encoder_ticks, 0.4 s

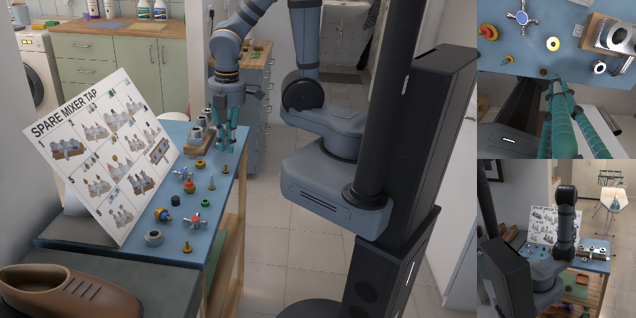R joints -1 -37 -2 144 -12 44 -60, 372 123 65, 1 -1 -100, 100 -4 1, 16. Torso joints 736. Base. Camera -286 796 563, 58 -64 -50, -73 -68 2
2035,1622,2023,3687,1908,2551,1368,16,736,0,0,2048

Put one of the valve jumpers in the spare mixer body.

2035,1598,2023,3688,1914,2551,1387,16,736,0,0,2048
